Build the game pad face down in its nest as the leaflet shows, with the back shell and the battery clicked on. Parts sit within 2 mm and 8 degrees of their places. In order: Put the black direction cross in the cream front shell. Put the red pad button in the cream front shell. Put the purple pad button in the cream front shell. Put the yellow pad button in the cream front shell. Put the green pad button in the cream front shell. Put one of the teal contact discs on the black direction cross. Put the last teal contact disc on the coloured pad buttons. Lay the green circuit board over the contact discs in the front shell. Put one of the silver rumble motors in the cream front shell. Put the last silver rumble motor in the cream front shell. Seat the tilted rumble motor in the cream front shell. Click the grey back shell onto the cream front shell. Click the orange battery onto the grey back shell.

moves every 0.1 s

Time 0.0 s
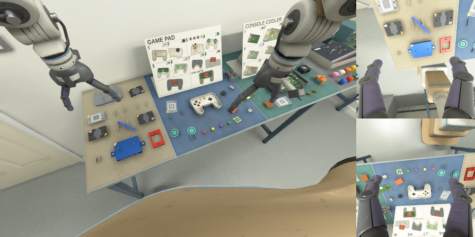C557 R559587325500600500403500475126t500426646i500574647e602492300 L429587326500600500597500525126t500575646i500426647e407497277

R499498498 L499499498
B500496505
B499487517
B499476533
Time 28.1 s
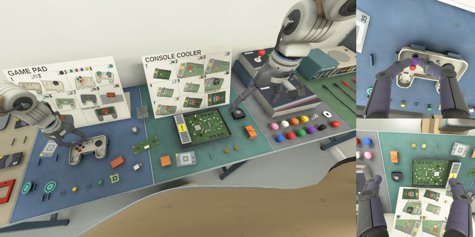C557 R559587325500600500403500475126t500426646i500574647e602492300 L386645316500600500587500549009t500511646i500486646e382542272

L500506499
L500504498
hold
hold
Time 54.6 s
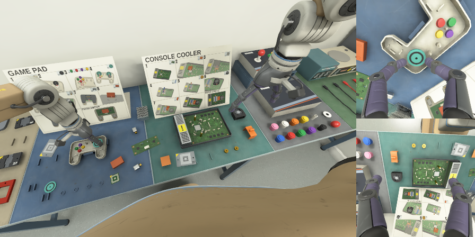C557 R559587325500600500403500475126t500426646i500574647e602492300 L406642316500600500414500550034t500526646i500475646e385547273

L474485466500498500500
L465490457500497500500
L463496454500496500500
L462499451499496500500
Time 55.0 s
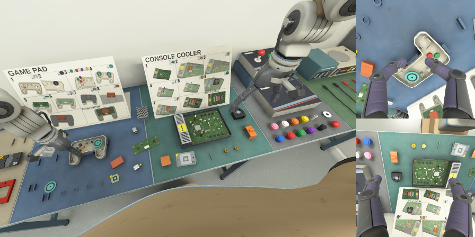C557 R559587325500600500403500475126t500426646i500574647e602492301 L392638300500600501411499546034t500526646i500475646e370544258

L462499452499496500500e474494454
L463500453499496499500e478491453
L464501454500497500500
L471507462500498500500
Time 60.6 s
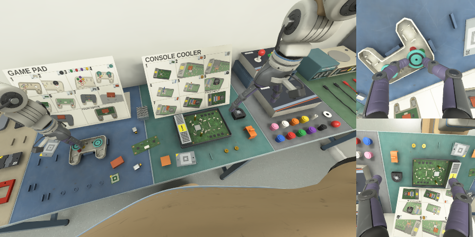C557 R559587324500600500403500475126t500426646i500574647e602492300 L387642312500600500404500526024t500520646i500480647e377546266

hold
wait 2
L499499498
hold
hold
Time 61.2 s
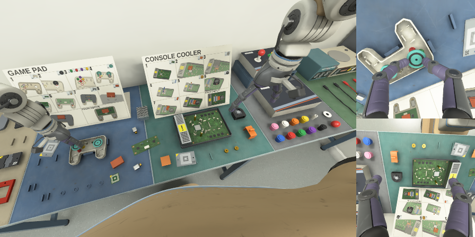C557 R559587325500600500403500475126t500426646i500574647e602492300 L386642312500600500404500526024t500520646i500480647e377546266

hold
L501501499
L502503499
L502504498
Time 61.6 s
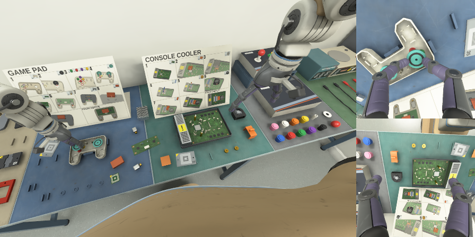C557 R559587325500600500403500475126t500426646i500574647e602492300 L387643312500600500404500526024t500520646i500480647e377546266

L501504498
L500503499
L500502499
L500501499
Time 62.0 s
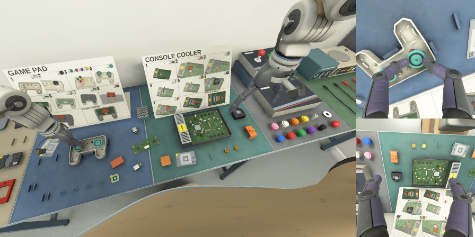C557 R559587325500600500403500475126t500426646i500574647e602492300 L387645312500600500404500526024t500520646i500480647e378547266

hold
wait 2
Lt500495498i500509497
Lt500501499i500501499
Lt500505500i500496500
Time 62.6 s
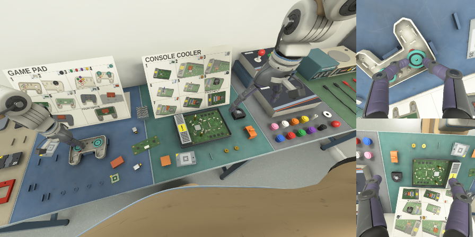C557 R559587325500600500403500475126t500426646i500574647e602492300 L387645312500600500404500526024t500521646i500480646e378548266

Lt500505500i500494500
hold
Li500497500
hold
L501497498
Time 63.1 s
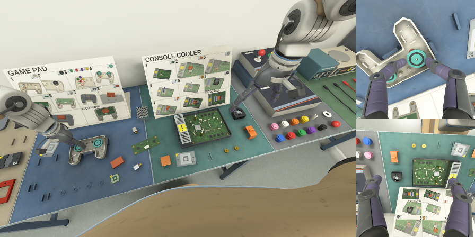C557 R559587325500600500403500475126t500426646i500574647e602492300 L387645312500600500404500526034t500525646i500475647e378548266

L501487498
L500477499
L500482499
L501493499
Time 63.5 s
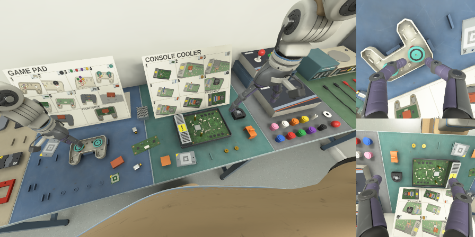C557 R559587325500600500403500475126t500426646i500574647e602492301 L387639312500600500404500526034t500525646i500475647e376544265

hold
hold
L518497498500498500500i500501500
L537495498500495500500t500496499i500506498
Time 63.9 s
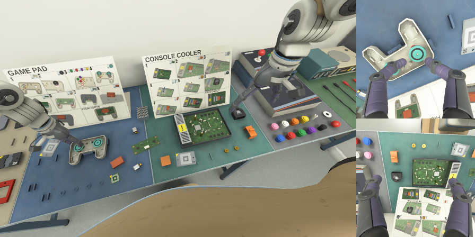C557 R559587325500600500403500475126t500426646i500574647e602492301 L390638312500600500403500525034t500526646i500475647e377544266

L553495498500489500500t500500501i500501500
L562497499500484500500t500497499i500505499e523502521
L567499499500480500500t500501500i500498501e531500527
L568499498499477500500e537499528
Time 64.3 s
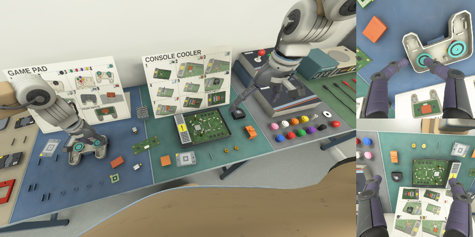C557 R559587325500600500403500475126t500426646i500574647e602492301 L415638312500600501400500504028t500523645i500478646e385545274

L565499498499477499500e541500527
L566499498500477499500e544498525
L565499498500478500500e549501522
L563500498500481500500e551500518
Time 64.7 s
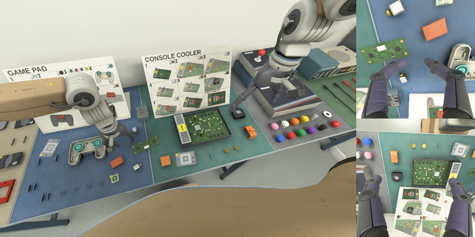C557 R559587325500600500403500475126t500426646i500574647e602492300 L443638312499600500404499470031t500524646i500476647e404545285

L552506498500486499500e545505512
L538511498501490499500
L521508498
hold
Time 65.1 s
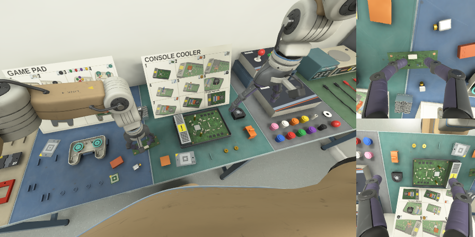C557 R558587325500600500403500475126t500426646i500574647e601491300 L461641312500600500410500456032t500524646i500476647e419548288

L499499499500500500500
hold
hold
L501509502500499500500
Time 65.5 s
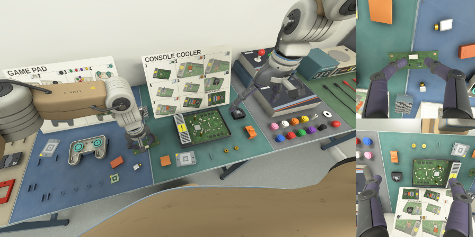C557 R558587325500600500403500475126t500426646i500574647e601492300 L461641312500600500410500456032t500524646i500476647e420548288

L502519505
L501519504
L499512502
L499505500
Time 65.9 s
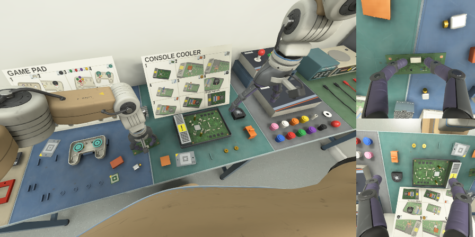C557 R558587325500600500403500475126t500426646i500574647e601492300 L462649314500600499411499455032t500524646i500476647e423553288

hold
L499499498
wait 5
L499499498
hold
hold
hold
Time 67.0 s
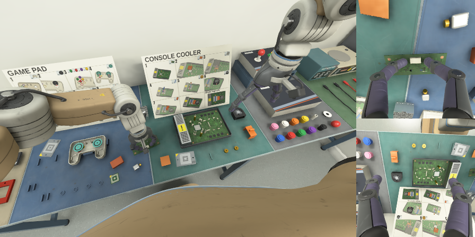C557 R558587325500600500403500475126t500426646i500574647e601492300 L461649314500600500411500455032t500524646i500476647e423553287

Lt500496500i500505500
hold
Li500505500
Lt500496501i500505500
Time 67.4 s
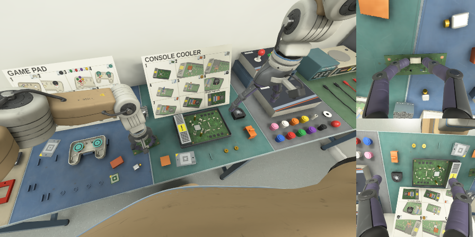C557 R558587325500600500403500475126t500426646i500574647e601492300 L461649314500600500411500455023t500520646i500481647e423553287

Li500505500
Lt500496500i500505500
Lt500494500i500505500
Lt500497499i500504499
Lt500494497i500509496
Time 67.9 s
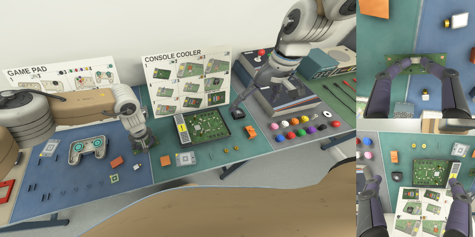C557 R558587325500600500403500475126t500426646i500574647e601492300 L461649314500600500411500455015t500517647i500485647e423553288

Lt500495497
Lt500493498i500510497
L499498498500499500500
Lt500496500i500507498
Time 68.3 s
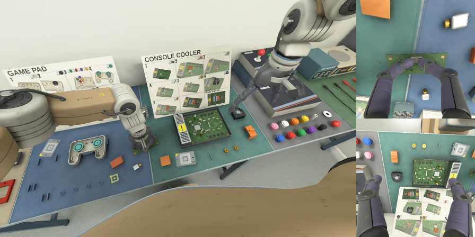C557 R558587325500600500403500475126t500426646i500574647e601492300 L461649314500600500411500454006t500512645i500489646e423553288

L498498499t500495498i500509496
L498494499t500494498i500510496
L499487499t500494497i500511495
L492480498500501500500t500492497i500512495
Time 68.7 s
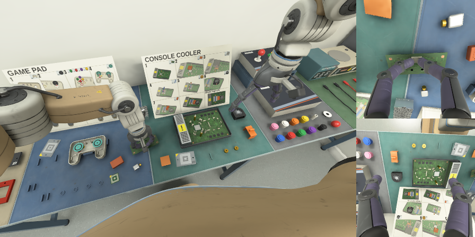C557 R558587325500600500403500475126t500426646i500574647e601492300 L461645314500600500411500455006t500512645i500490646e422551288

L478473497500503500500t500491496i500513494
L462475497500504499500i500515493
L449484497500505499500t500490495i500516492e456484492
L443493497500505500500
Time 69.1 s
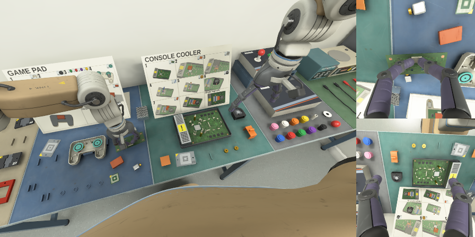C557 R558587325500600500403500475126t500426646i500574647e601492300 L444637313500600500408500460006t500512645i500490646e407544286

L441497496500506500500t500488494i500518491
L441499496500507500500
L443499496499506501500
L442499497499506501500
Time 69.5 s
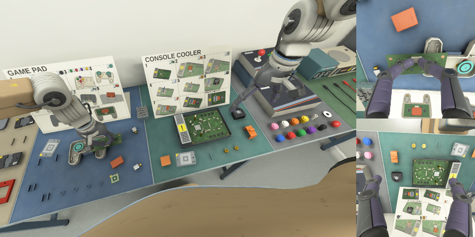C557 R559587325500600500403500475126t500426646i500574647e602492300 L419637312500600500405500469006t500512645i500490646e390541278

L442500497500505500500e474493482
L446503496500504500500
L459507497501503501500
L474508497500502501500
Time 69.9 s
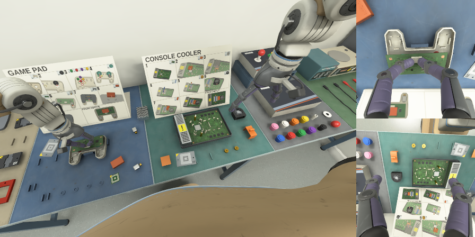C557 R559587325500600500403500475126t500426646i500574647e602492301 L398640311500600500403500475006t500512645i500490646e380540270

L489503498
hold
hold
L501498499501500500500
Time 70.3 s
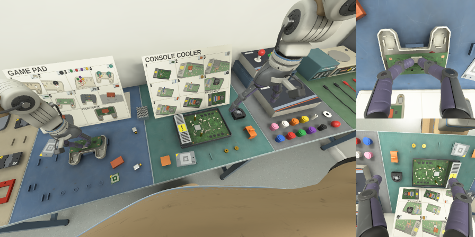C557 R559587325500600500403500475126t500426646i500574647e602492300 L397641311500600500403500475006t500512645i500490646e379541270

hold
hold
L501500500
L502502500500501500500
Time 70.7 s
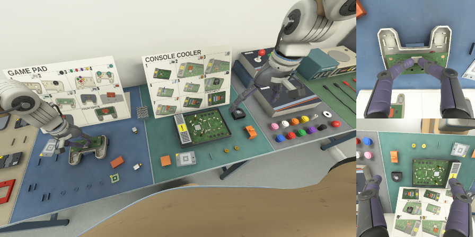C557 R559587325500600500403500475126t500426646i500574647e602492301 L397641312500600500403500475006t500512645i500490646e379541270

L502504499
L501504499
L500504499
L500503499
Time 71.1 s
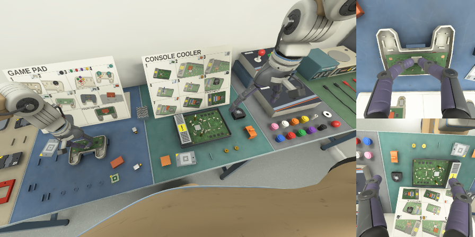C557 R559587325500600500403500475126t500426646i500574647e602492300 L397643312500600500403500476006t500512645i500490646e380542270

L500502499
hold
hold
hold
Lt500493497i500512494
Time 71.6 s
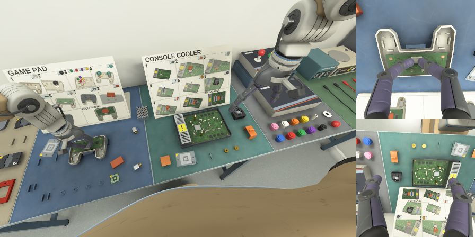C557 R559587325500600500403500475126t500426646i500574647e602492301 L397644312500600500403500476006t500512645i500490646e380543270

Lt500504500i500498499
Lt500512501i500488501
Lt500513501i500485501
Li500488502
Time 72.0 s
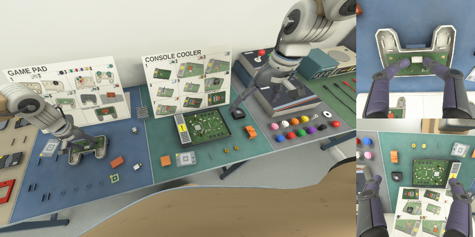C557 R559587325500600500403500475126t500426646i500574647e602492300 L397644312500600500403500476028t500523646i500479646e380543270

Lt500503500
hold
L501497498
L504490500
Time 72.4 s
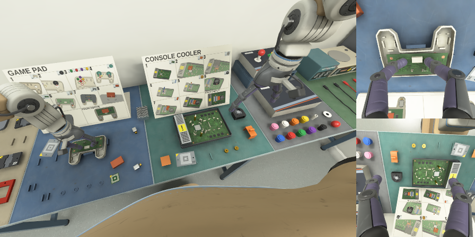C557 R559587325500600500403500475126t500426646i500574647e602492300 L398643312500600500403500476032t500525646i500476647e380543270

L511483504500499500500
L529484513500496500500
L547488523500492500500
L557493527500490500500
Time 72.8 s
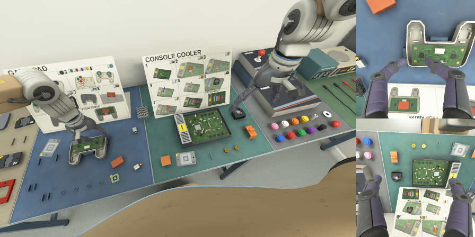C557 R559587325500600500403500475126t500426646i500574647e602492301 L412638319500600500405500468032t500525646i500476647e387541277

L559497528500488500500
L561500529500488500500e565506529
L559502528500489500500
L549506523501492500500
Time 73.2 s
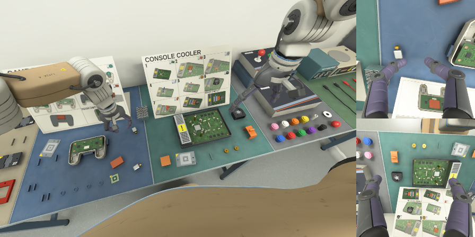C557 R559587324500600500403500475126t500426646i500574647e602492300 L437638332500600499412500453032t500525646i500476647e413544288

L537511516501495500500
L520508509
L506502503501499500500
L498499499
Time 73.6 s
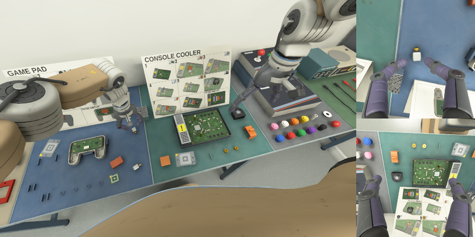C557 R558587324500600500403500475126t500426646i500574647e601492300 L445642336500600499414500450032t500525646i500476647e431548289

hold
hold
hold
L499498496
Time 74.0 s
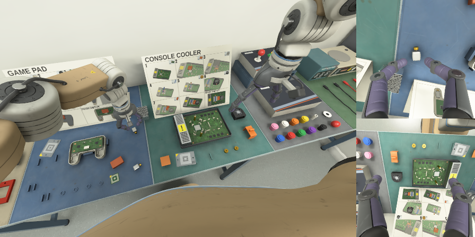C557 R558587324500600500403500475126t500426646i500574647e601492300 L445642336500600500414500450032t500525646i500476647e431548289

hold
hold
hold
hold
L499507497500499500500i500501499
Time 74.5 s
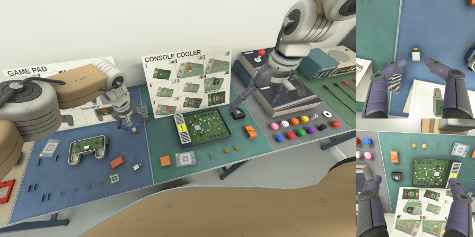C557 R558587324500600500403500475126t500426646i500574647e601492300 L444642336500600500414500450032t500525646i500476647e430548289

L498515497500498500500t500496499i500507498
L498514497t500498500i500502500
L499509498t500495499i500508498
L499503497501500500500t500501501i500499501
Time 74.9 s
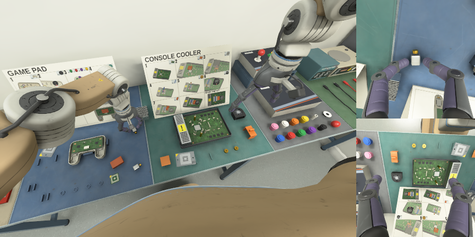C557 R558587324500600500403500475126t500426646i500574647e601492300 L444648336500600499415500448025t500522645i500480646e436554287

Lt500501501i500498501
L499498497
hold
Li500499500
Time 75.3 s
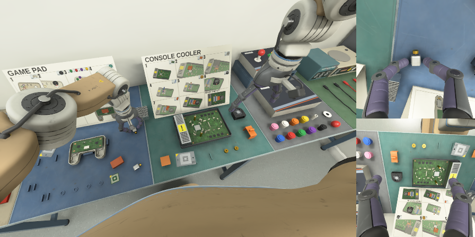C557 R558587324500600500403500475126t500426646i500574647e601492300 L444648336500600500415500448027t500523646i500479647e436554287

hold
hold
L499498496
hold
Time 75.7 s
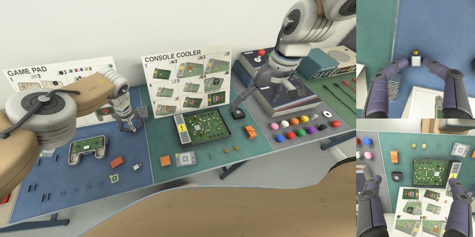C557 R558587324500600500403500475126t500426646i500574647e601492300 L444648336500600500415500448028t500523646i500478647e435554287

hold
Lt500494500i500505500
hold
Lt500494500i500505500
Lt500494500i500505500
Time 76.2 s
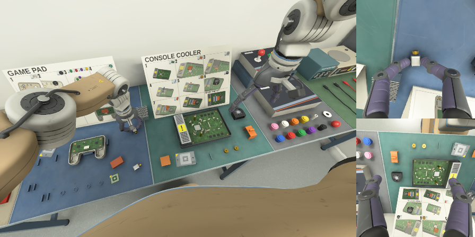C557 R558587324500600500403500475126t500426646i500574647e601492300 L444648336500600500415500448018t500517646i500482647e435554287

Lt500494500i500505500
L499498496t500497498i500505498
L499498496t500494496i500511495
Lt500490495i500516493
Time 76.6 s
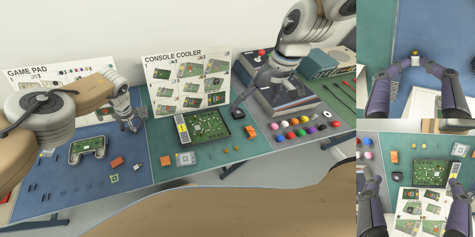C557 R558587324500600500403500475126t500426646i500574647e601492300 L444648336500600500414500448014t500515646i500484647e435554287

Lt500492497i500513495
L499498496t500496499i500506498
L499499496i500504499
L499498496t500496499i500505498
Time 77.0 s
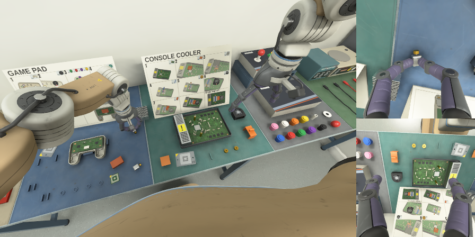C557 R558587325500600500403500475126t500426646i500574647e601492301 L444647336500600500415500448007t500512645i500488645e435553287

L499496496t500495499i500507498
L498490496t500494498i500509497
L495484494t500493497i500510496
L483478487500502500500t500491496i500510496
